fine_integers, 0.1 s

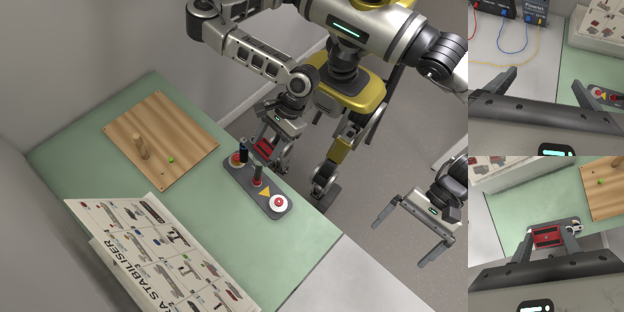R 425 3 248, 41 -8 -91, -18 -98 0, 53. L 428 383 245, 69 -6 -72, -10 -99 -1, 110. Base. Camera 824 224 1004, -38 -31 -87, -64 77 1
42509,277,24839,30178,-2678,6607,5279,42848,38323,24540,28865,-1584,11643,11000,0,0,0

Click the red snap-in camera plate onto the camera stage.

42508,277,24439,30180,-2679,6613,4244,42843,38315,24553,28865,-1585,11645,11000,-22,-1,0
